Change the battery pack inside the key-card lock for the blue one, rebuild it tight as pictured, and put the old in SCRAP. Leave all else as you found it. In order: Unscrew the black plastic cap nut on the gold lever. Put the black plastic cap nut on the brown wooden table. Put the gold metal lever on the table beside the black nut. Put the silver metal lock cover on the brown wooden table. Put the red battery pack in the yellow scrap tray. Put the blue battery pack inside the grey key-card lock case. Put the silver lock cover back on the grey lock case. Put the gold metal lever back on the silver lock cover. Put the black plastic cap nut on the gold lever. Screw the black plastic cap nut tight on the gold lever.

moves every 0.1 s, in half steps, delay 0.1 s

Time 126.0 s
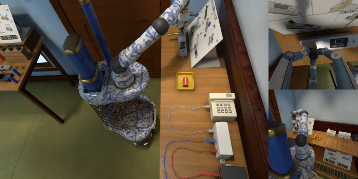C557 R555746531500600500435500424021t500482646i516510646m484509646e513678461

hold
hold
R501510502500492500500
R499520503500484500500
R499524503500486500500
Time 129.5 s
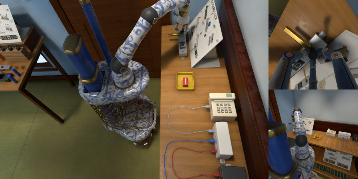C557 R555753531499600500600501491021t500481646i516509646m484508646e498669477

R501500502500620500500
R501500502500620500500
R501500502500620500500e489498512
R501500502502618499500
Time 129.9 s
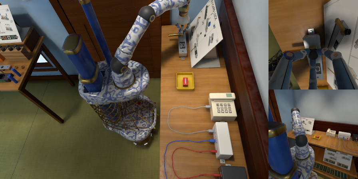C557 R555753531499600500548500412021t500482646i516509646m484508646e496669480

R501500502502620499500
R501500502500620500500
R501500502500620500500
R501498502500616500500
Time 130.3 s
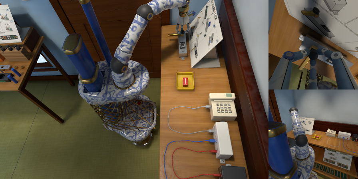C557 R555753531499600500464500407021t500482646i516509646m484509646e493669484

R501498502500594500500
R501500502500568500500e482508524
R501500502499538498500
R501498502499514498500
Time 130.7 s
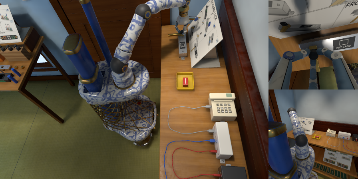C557 R555753531500600500422500438021t500482646i516509646m484509646e490670488

hold
hold
Rt500510496i487493494m513491493
Rt500501500i499499500m501499500
Rt500499500i501500500m499500500
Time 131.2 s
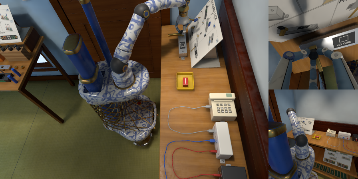C557 R555753531500600500421500439022t500482646i517510646m483510647e489670488

R501500502500494500500t500498500i501500500m499500500
R500500500500474500500t500498499i501500499m499500499
R500500500500448500500t500497499i502501499m498501499
R500500500500418500500t500497500i503501499m497502499
